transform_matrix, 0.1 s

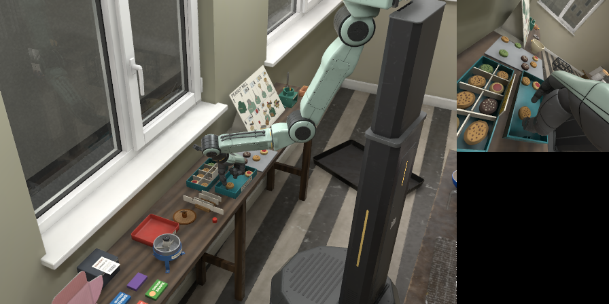R 463 169 48, 1 0 -100, -12 -99 0, 25, tips 20 26 149, 19 87 150, 8 53 89, -13 49 79. Camera -584 1530 1321, 51 -66 -55, -79 -61 -1
matrix: 0.993 -0.122 0.007 0.463 -0.122 -0.993 -0.001 0.169 0.007 0.000 -1.000 0.048; gripper: 0.025; thumb: 0.020 0.026 0.149; index: 0.019 0.087 0.150; middle: 0.008 0.053 0.089; ring: -0.013 0.049 0.079

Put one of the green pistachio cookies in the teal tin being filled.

matrix: 0.998 -0.061 0.007 0.462 -0.061 -0.998 -0.001 0.167 0.007 0.000 -1.000 0.048; gripper: 0.022; thumb: 0.020 0.029 0.149; index: 0.019 0.084 0.150
